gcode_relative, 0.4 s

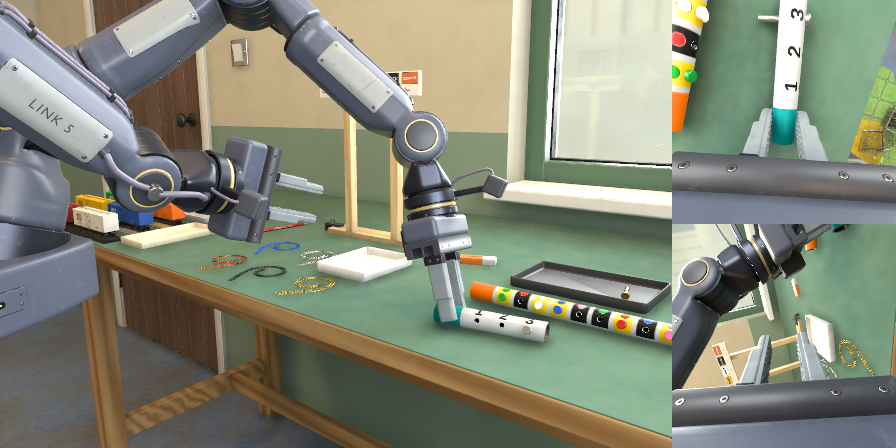R 405 352 163, 22 93 -28, -14 -26 -96, 26. L 560 450 20, 29 -14 -95, 2 -99 15, 24. Camera 846 -232 292, -55 81 -21, 83 56 -2

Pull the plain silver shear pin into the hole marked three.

T1 G91 G1 X-0.1 Y0.1 Z0.0
T2 G91 G1 X-0.1 Y0.1 Z0.0 A0.0 B0.0 C0.0 S38.8
